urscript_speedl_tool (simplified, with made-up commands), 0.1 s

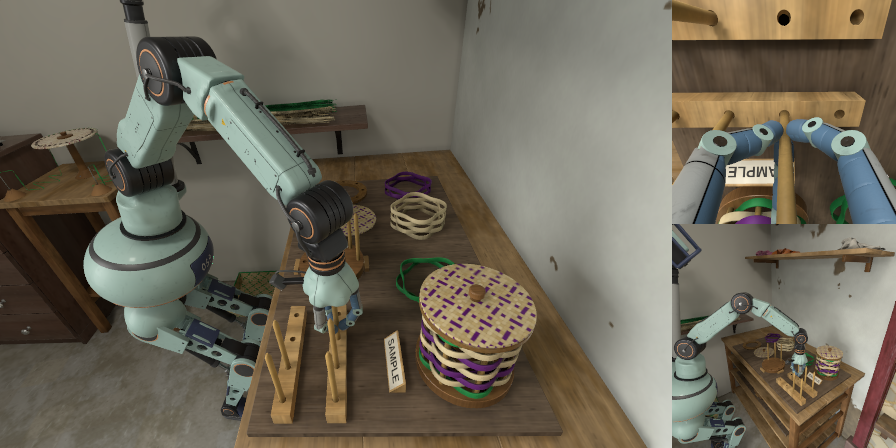R -44 504 406, 1 100 0, 53 -1 85, 5, tips 0 -9 146, 10 6 146, -9 5 146. Base. Camera 591, -5 56 82, 100 9 0

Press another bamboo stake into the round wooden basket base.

speedl(in_tool([0.000, 0.000, -0.049, 0.00, 0.00, 0.00]), a=5)
rq_move(255)
set_thumb([0.000, 0.000, 0.000])
set_index([0.000, 0.000, 0.000])
set_middle([0.000, 0.000, 0.000])
set_base([0.000, 0.000, 0.00])
